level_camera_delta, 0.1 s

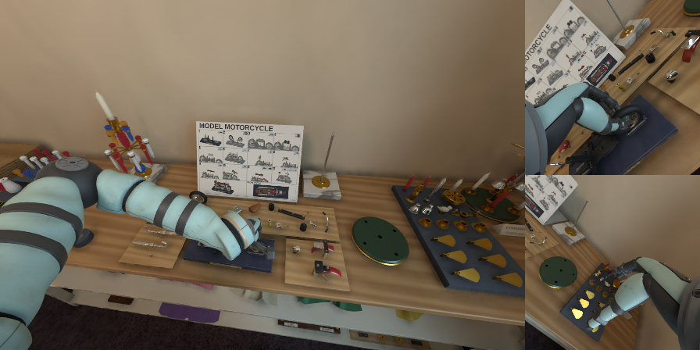R 487 228 179, -1 100 0, 11 0 99, 81, tips 13 -10 103, 18 89 104, 3 90 105. L -29 509 289, 4 100 -3, -18 -2 -98, 9, tips 12 -27 104, 20 -49 105, 5 -49 105. Base. Head 6 34. Camera 1377, -1 66 75, 100 2 0

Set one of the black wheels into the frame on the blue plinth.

R500500500 L500501500500500500502t500501500i500499500m500499500 B500500500
